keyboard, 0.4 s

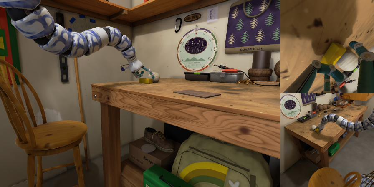R 15 80 1010, 41 82 40, 58 -57 58, 100, tips 0 27 99, 63 36 147, -63 36 147. Camera 1057, 0 17 99, 100 0 0

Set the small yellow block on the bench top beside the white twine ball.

> a19 r71 s18 i3 l3 thumb 0 0 1
